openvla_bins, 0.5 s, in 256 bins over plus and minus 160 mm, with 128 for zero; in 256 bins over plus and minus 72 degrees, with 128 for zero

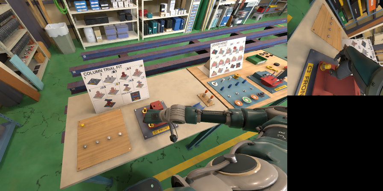R 40 154 661, -3 30 95, -100 -2 -3, 19, tips 15 23 124, 15 71 125, 6 44 74, -10 40 66, -22 39 59. Base. Head -20 49. Camera 1557, 0 -65 -76

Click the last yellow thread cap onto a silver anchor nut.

44 116 117 115 137 138 52 128 128 128 128 128 128 128 128 128 128 128 128 128 128 128 128 128 128 128 128
